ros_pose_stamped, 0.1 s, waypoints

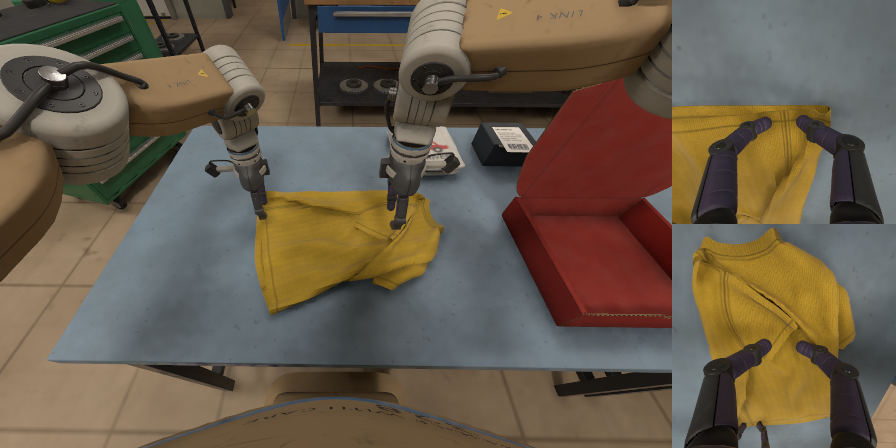R 439 -116 87, 0 -1 -100, -100 1 0, 28, tips 0 -23 146, 0 22 146. L 520 176 17, 0 0 -100, 99 17 0, 28, tips 0 23 146, 0 -22 146. Base. Head 0 52. Camera 105 0 484, 61 0 -79, 0 -100 0
right_pose: {position: {x: 0.4393, y: -0.1156, z: 0.0873}, orientation: {x: 0.705, y: -0.709, z: 0.005, w: 0.002}}
right_gripper: {position: 0.0280}
right_thumb: {thumb_x: 0.0000, thumb_y: -0.0228, thumb_z: 0.1462}
right_index: {index_x: 0.0000, index_y: 0.0218, index_z: 0.1464}
left_pose: {position: {x: 0.5204, y: 0.1764, z: 0.0170}, orientation: {x: -0.644, y: -0.765, z: 0.001, w: 0.000}}
left_gripper: {position: 0.0280}
left_thumb: {thumb_x: 0.0000, thumb_y: 0.0225, thumb_z: 0.1458}
left_index: {index_x: 0.0000, index_y: -0.0220, index_z: 0.1462}
base: {forward: 0.0000, left: 0.0000, turn_left: 0.000}
head: {pan: -0.001, tilt: 0.907}

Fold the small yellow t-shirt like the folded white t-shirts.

right_pose: {position: {x: 0.4383, y: -0.1156, z: 0.0878}, orientation: {x: 0.706, y: -0.709, z: 0.007, w: -0.001}}
right_gripper: {position: 0.0291}
right_thumb: {thumb_x: 0.0000, thumb_y: -0.0228, thumb_z: 0.1461}
right_index: {index_x: 0.0000, index_y: 0.0233, index_z: 0.1464}
left_pose: {position: {x: 0.5200, y: 0.1762, z: 0.0159}, orientation: {x: -0.647, y: -0.762, z: 0.001, w: 0.000}}
left_gripper: {position: 0.0253}
left_thumb: {thumb_x: 0.0000, thumb_y: 0.0193, thumb_z: 0.1449}
left_index: {index_x: 0.0000, index_y: -0.0171, index_z: 0.1447}
base: {forward: 0.0003, left: 0.0000, turn_left: 0.000}
head: {pan: -0.006, tilt: 0.897}
